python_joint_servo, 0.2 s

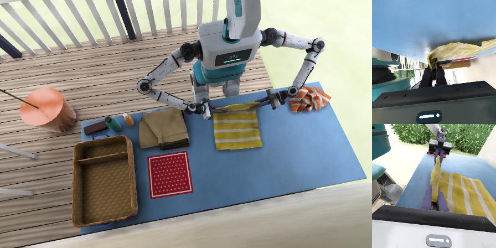R joints 64 68 -102 124 -38 22 -93, 317 -50 55, 4 91 -41, 100 -5 1, 11. L joints 54 74 -86 113 146 -45 -100, 333 124 59, -5 -91 -41, 100 -5 0, 11. Torso joints 328. Base. Camera 850 -400 1296, -37 6 -93, 22 98 -3
right.servo_j([1.112, 1.185, -1.783, 2.163, -0.656, 0.377, -1.625])
right.gripper.move(0.011)
left.servo_j([0.949, 1.292, -1.506, 1.979, 2.555, -0.779, -1.742])
left.gripper.move(0.011)
torso.move(0.328)
base.move(0.000, 0.000, 0.000)

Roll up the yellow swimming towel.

right.servo_j([1.072, 1.205, -1.719, 2.162, -0.590, 0.414, -1.678])
right.gripper.move(0.005)
left.servo_j([0.930, 1.305, -1.483, 1.981, 2.605, -0.798, -1.782])
left.gripper.move(0.006)
